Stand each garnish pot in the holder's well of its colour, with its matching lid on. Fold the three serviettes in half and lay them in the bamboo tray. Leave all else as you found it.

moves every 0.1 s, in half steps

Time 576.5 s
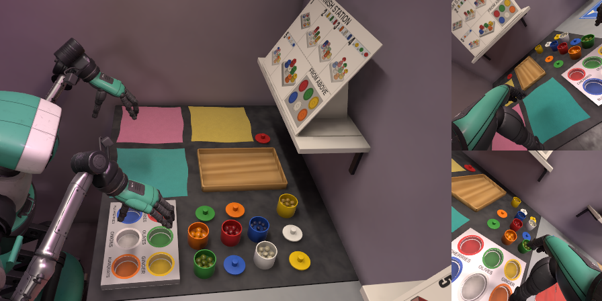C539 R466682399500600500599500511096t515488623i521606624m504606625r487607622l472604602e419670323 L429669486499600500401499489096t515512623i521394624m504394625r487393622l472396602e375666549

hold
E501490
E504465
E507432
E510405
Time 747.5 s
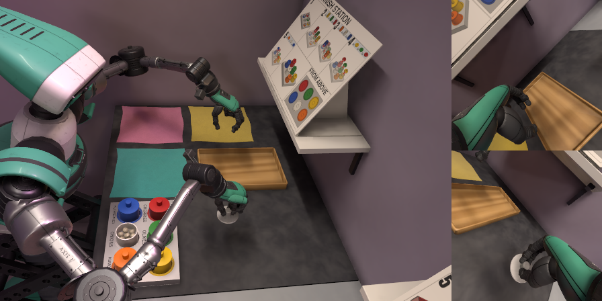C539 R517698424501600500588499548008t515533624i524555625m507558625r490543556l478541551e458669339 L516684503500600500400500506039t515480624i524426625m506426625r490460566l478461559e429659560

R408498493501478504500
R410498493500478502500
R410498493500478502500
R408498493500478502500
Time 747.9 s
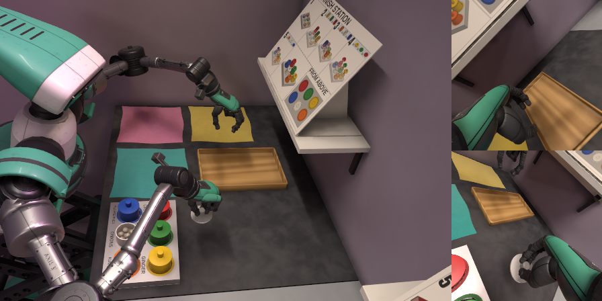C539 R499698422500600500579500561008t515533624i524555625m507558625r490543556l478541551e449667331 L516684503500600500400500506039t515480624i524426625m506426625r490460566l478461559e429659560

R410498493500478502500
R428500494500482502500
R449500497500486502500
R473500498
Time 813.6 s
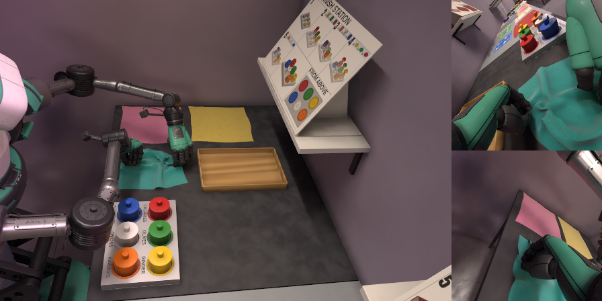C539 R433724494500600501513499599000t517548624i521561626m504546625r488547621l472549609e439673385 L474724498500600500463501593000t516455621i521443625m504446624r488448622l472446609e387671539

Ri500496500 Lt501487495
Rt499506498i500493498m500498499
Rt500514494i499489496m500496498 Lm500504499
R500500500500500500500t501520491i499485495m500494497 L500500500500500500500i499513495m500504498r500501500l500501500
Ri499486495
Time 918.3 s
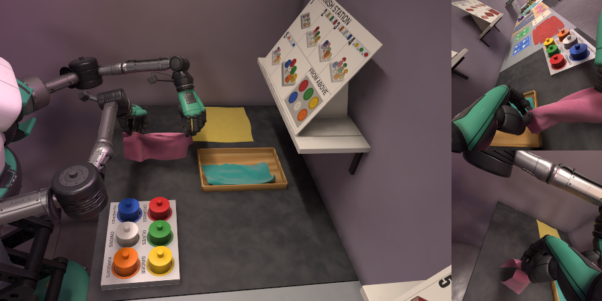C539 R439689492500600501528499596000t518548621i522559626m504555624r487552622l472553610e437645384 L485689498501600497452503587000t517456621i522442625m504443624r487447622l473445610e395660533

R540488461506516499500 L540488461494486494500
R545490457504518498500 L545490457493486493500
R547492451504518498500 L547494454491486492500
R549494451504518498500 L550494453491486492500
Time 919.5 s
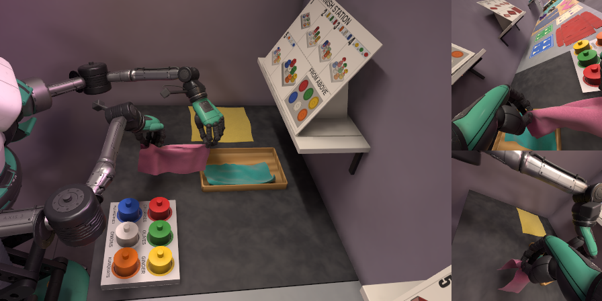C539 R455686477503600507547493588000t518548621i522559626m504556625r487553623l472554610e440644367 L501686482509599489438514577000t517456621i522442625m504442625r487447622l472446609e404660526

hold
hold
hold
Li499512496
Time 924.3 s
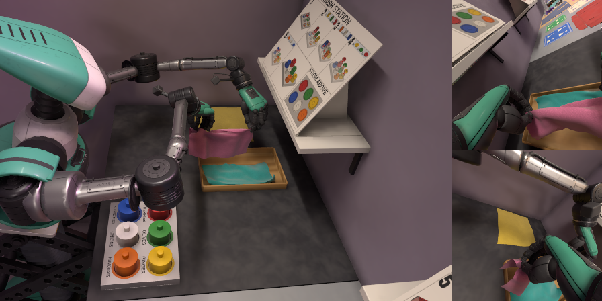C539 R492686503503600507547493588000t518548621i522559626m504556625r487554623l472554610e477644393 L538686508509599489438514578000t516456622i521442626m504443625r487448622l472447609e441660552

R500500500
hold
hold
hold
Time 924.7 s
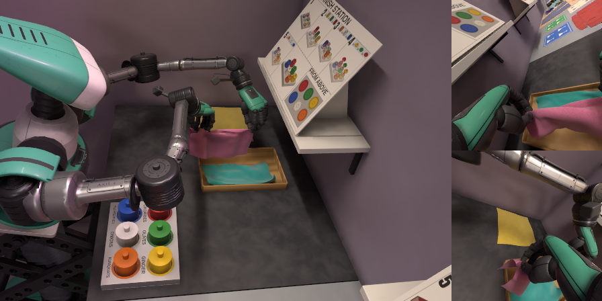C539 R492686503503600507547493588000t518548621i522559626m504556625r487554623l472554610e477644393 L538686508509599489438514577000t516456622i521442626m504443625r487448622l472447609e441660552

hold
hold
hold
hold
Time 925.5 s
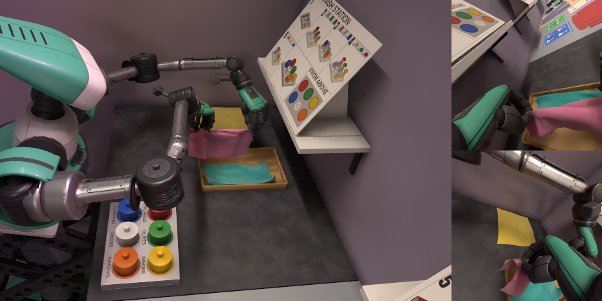C539 R492686503503600507547493588000t518548621i522559626m504556625r487554623l472554610e477644393 L538686508509599489438514578000t516456622i521442626m504443625r487448622l472447609e441660552

hold
hold
hold
R506500490504500498500 L507500493494500494500
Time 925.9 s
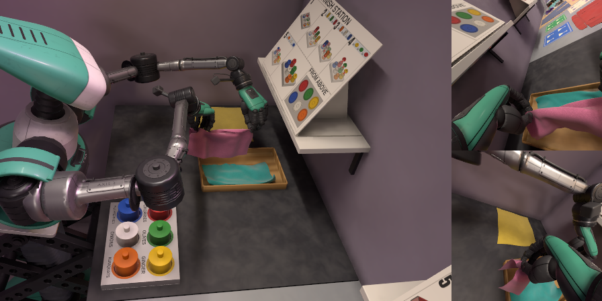C539 R492686503503600507547493588000t518548621i522559626m504556625r487554623l472554610e477644393 L538686508509599489438514578000t516456622i521442626m504443625r487448622l472447609e441660552

R514500478508500495500 L512500484489498491500
R522500464511500493500 L520502475485496486500
R527498456514500492500 L524502468482496484500
R530500455514500492500 L525504466480498483500
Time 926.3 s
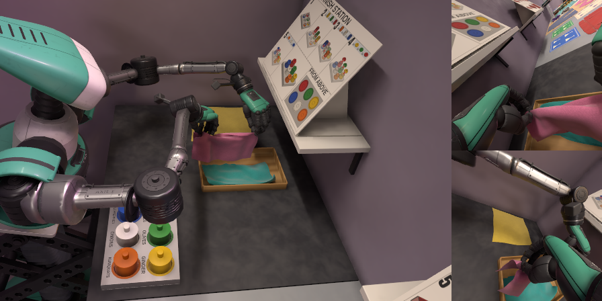C539 R497686497508599514547484587000t518547621i522559626m504556625r487553623l472554610e478646384 L542687503518596479439527574000t516456622i521442626m504443625r487448622l472447609e441664552

R530502459513500494500 L527504467482498484500
R528502461511500493500 L527506467485498486500t501487495
R528502461510502495500 L529508468487498487500
R531504461509502496500 L530508467488498488500
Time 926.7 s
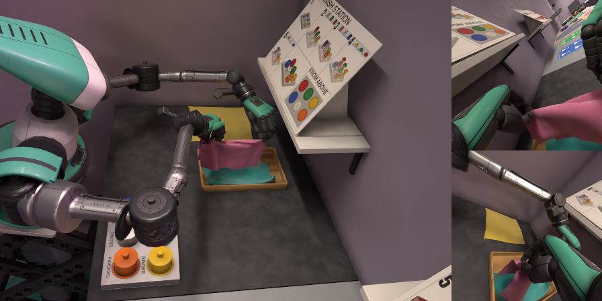C539 R503687489513597523546474585000t518547621i522559626m504556625r487553623l472554610e477650372 L548687495527591468441542569000t516455622i521442626m504443625r487448622l472447609e443669549

R533506462509500496500 L530508467488498488500m500506497r500501500
R533510462508500495500 L532510463489498491500t501487494
R532514463507500497500 L534514464491498492500
R526516469507500497500 L532514468493498493500
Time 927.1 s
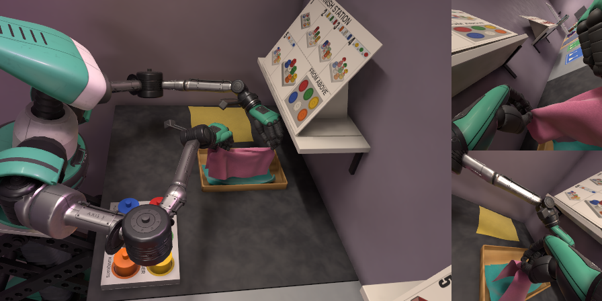C539 R510689481515595528545468583000t518547621i522559626m504555625r487553622l472554610e475653364 L555689488534586462444551565000t516455622i521441626m503443625r487449622l472447609e447673544

R521518478 L525516475494498494500
R512518488 L517514484496498495500
R504518500 L509516496
R499522513 L504520509502500501500e503498499
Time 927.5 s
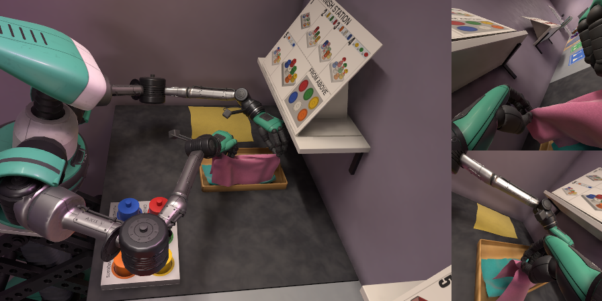C539 R513693478516594530545466583000t518547621i522559626m504556625r487553623l472554610e474656361 L559693484536584459444554563000t516455622i521442626m503443625r487449622l472447609e449675540

R496524521497500501500 L500522519504500505500e501492503
R496524526496500502500 L499522528507498507500e501494503
R495522527496500502500 L497522528509498505500
R495524527496500502500 L497522528507500504500
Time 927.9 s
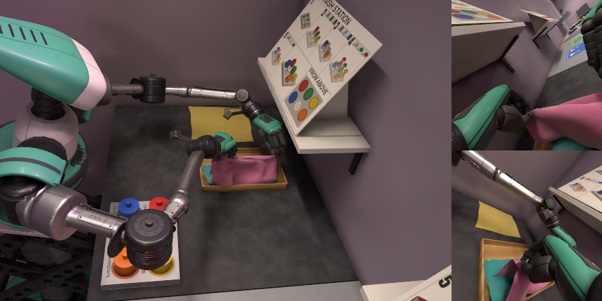C539 R513698483515595528545468584000t518547621i522559626m504556625r487554623l472554610e475658366 L559698488533587463442550565000t516455622i521442626m503443625r487449622l472447609e449675540

R495522527494500501500 L496520526506500506500
R495522527 L497520524506500506500
R493520526496502502500 L498520527506500506500
R494520525496502502500 L498518527506500506500
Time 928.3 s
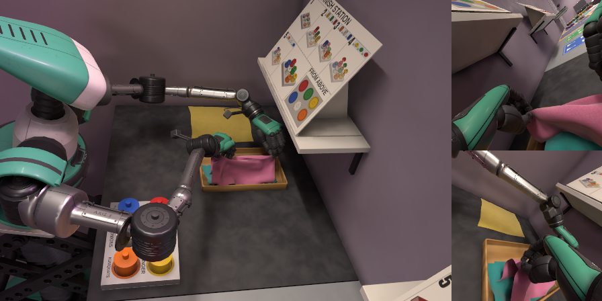C539 R512703488514596525545471584000t518547621i522559626m504556625r487554623l472554610e477659373 L558703494530589467441545567000t516455622i521442626m503443625r487449622l472447609e449675540

R495518527496500502500 L497516524506500506500
R494518529496500502500 L496516526507500504500
R495518527496500502500 L496516526507500504500
R495514523 L498514522507500504500
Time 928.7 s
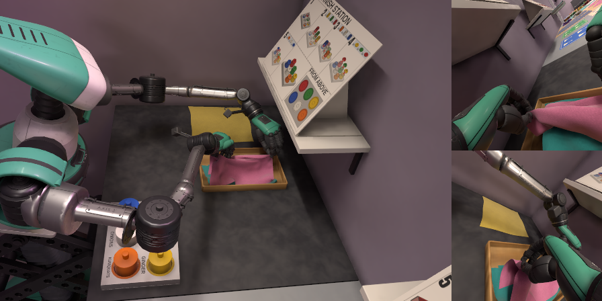C539 R512706493512597522546475585000t518547621i522559626m504556625r487554623l472554610e478660379 L557706499527592470439540569000t516455622i521442626m503443625r487449622l472447609e449675540

R497508517497500501500 L501508514
R496502510 L500504507
L499500502
R497500501
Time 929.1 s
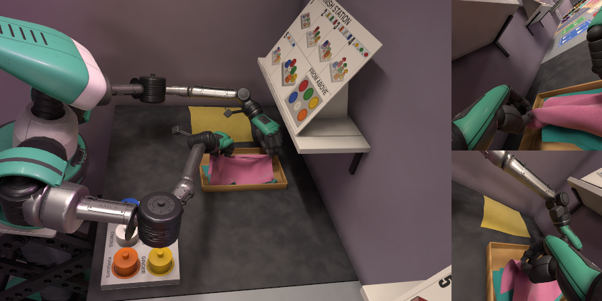C539 R511708496511597521546476586000t518547621i522559626m504556625r487554623l472554610e478661382 L557708501526592472439538569000t516455622i521442626m503443625r487449622l472447609e449675540

hold
R498498499 L501496498
R498492492 L500490493498500499500
R499484486503500499500 L499482486495500497500
R500474477504502498500 L502476478494500494500
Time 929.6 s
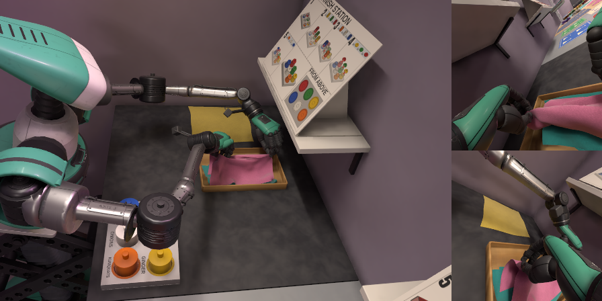C539 R512706494512597522546475585000t518547621i522559626m504556625r487554623l472554610e478660380 L557706500526592471439540569000t516455622i521442626m503443625r487449622l472447609e449675540

R501470472505502496500 L502470473493500493500
R502468471505500496500 L502468471491500492500
R502472471506500499500 L502472473491498492500e497498505
R502472471506500499500 L502474473491500492500
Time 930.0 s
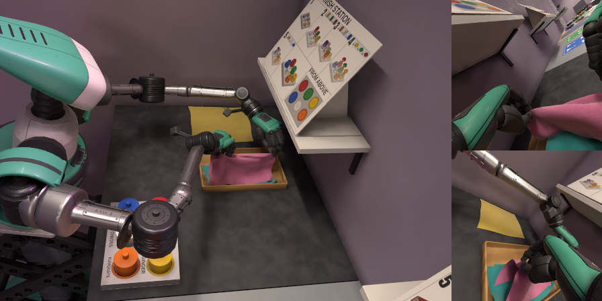C539 R512700488514596526546471584000t518547621i522559626m504556625r487554623l472554610e477659373 L558700494531588465441547566000t516455622i521442626m503443625r487449622l472447609e448675541

R503474472504500498500 L502474473493500493500
R503474472504500498500 L501476472493500493500
R501474472506500499500 L502476473493500493500
R501476472506500499500 L501478475493500493500
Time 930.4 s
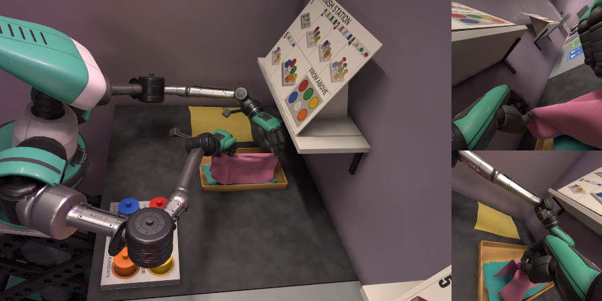C539 R513695483516594529545467583000t518547621i522559626m504556625r487553623l472554610e475657366 L558695489535585461443553563000t516455622i521442626m503443625r487449622l472447609e448675541

R501480472504500498500 L502478473493500493500
R502484473 L503484476494500494500
R501490475503500499500 L502490473
R502494473 L503496472
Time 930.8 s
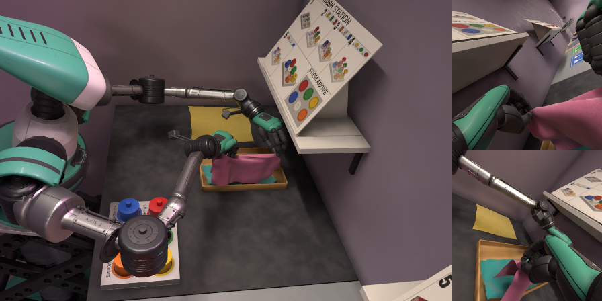C539 R513692477517593531544464582000t518547621i522559626m504556625r487553623l472554610e473656360 L559692483538582457446557561000t516455622i521442626m503443625r487449622l472447609e448676540

R501500472 L503498472
R503500472 L505500473
R502502473 L504502474
R502502478e491494480 L504502479
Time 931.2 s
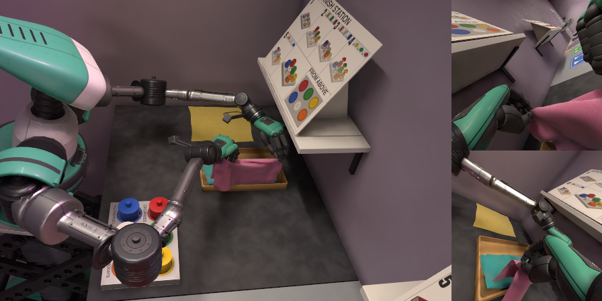C539 R514692472517593532544464582000t518547621i522559626m504556625r487553623l472554610e471657355 L559692477538582457446557561000t516455622i521442626m503443625r487449622l472447609e450676538

R500504484 L502504485
R500506493 L501506494
R499512502497500501500 L499510502502500501500
R499516509494500501500 L499516509503498502500
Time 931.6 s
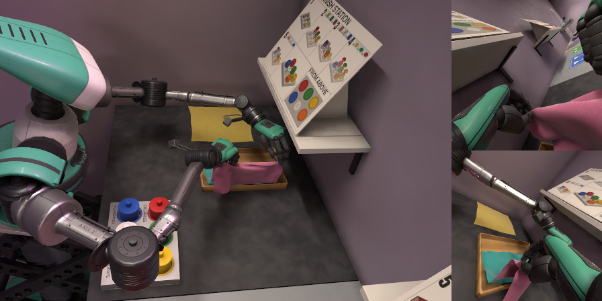C539 R514693470517593531544464582000t518547621i522559626m504556625r487553623l472554610e470656354 L560693475538582457446557562000t516455622i521442626m503443625r487449622l472447609e450677537

R499520513493500503500 L500520512507498504500e501492503
R498522515493500503500 L501522514506500506500e502490501
R497520517 L500518516506500506500
R497520520496502502500 L498520518506500506500
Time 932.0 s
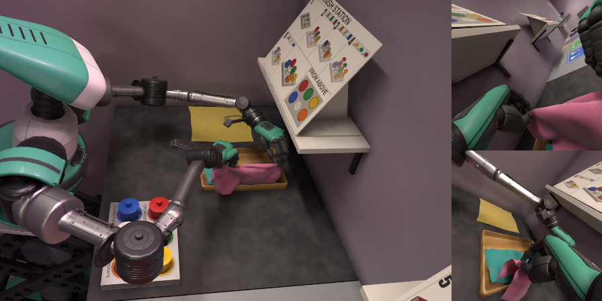C539 R514698472515595528545468584000t518547621i522559626m504556625r487553623l472554610e472657358 L559698478535585461443552564000t516455622i521442626m503443625r487449622l472447609e451675537

R497518520496502502500 L499516521506500506500
R495518523496500502500 L499516521506500506500
R496518526496500502500 L498516522507500504500
R495518527 L498516527505500503500
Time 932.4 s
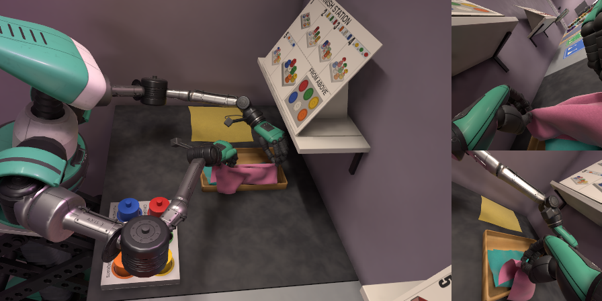C539 R513702477513596525545472584000t518547621i522559626m504556625r487553623l472554610e474658363 L559702482532588465441547566000t516455622i521442626m503443625r487449622l472447609e451675538

R494516529497500501500 L498516529504500505500
R495516532497500501500 L497516531506500506500
R494514534 L496514530507500504500
R495512527497502501500 L498510527505500503500
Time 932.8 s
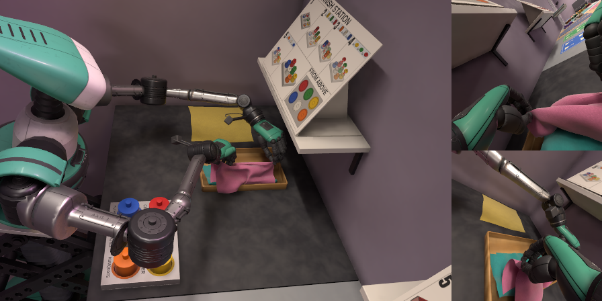C539 R513705483513596524545473585000t518547621i522559626m504556625r487554623l472554610e476659369 L559705489529590468440543568000t516455622i521442626m503443625r487449622l472447609e450675538

R497508520 L498506518502500504500
R498504511 L499502509
hold
R497500501
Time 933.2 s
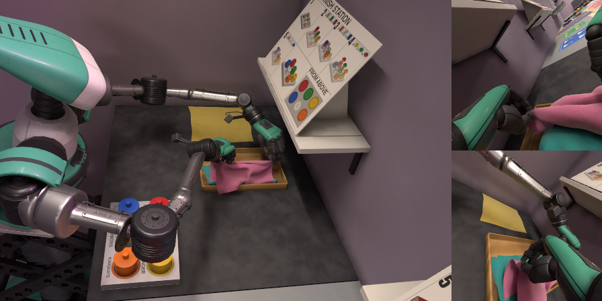C539 R513706486513597522546474585000t518547621i522559626m504556625r487554623l472554610e477660372 L558706491527591469439541568000t516455622i521442626m503443625r487449622l472447609e450675538

hold
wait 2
R499500506 L500500504502500501500
R497504512499500502500 L500502512
R495506520 L497506520503498502500
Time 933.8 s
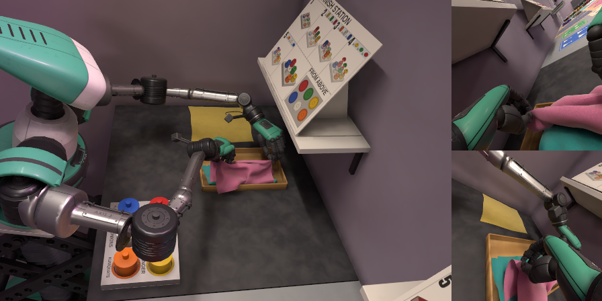C539 R512707487512597522546475585000t518547621i522559626m504556625r487554623l472554610e477660373 L558706492527592470439540569000t516455622i521442626m503443625r487449622l472447609e450675538

R494510525497500501500 L496510526503498502500
R495510527496500502500 L498510527505500503500
R497510528 L498510527
R495510527497500501500 L499510525504500505500
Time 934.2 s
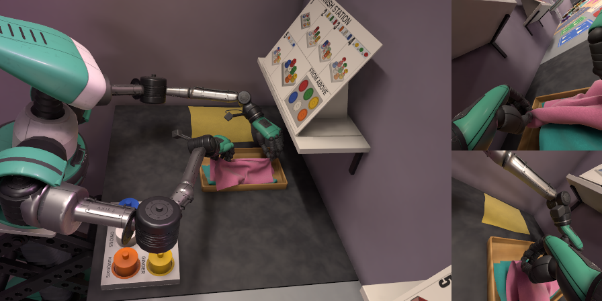C539 R512709492511597520546477586000t518547621i522559626m504556625r487554623l472554610e478661379 L558709498525593472438537569000t516455622i521442626m503443625r487449622l472447609e450674539

R493512526497500501500 L497512528504500505500
R496512526 L496510526505500503500
R496512526497500501500 L496510526505500503500
R496512526497500501500 L499512525504500505500
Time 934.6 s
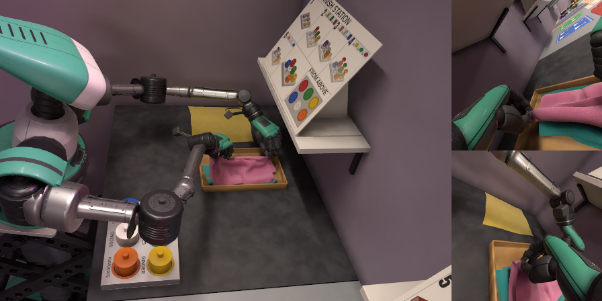C539 R511711497510598519546479586000t518547621i522559626m504556625r487554623l472554610e478662385 L557711503522594475437533571000t516455622i521442626m503443625r487449622l472447609e450674539

R496512526497502501500 L499512525504500505500
R496514526499502502500 L497512524505498503500
R496512526499500502500 L497512524505500503500
R494514525497500501500 L497514524504500505500
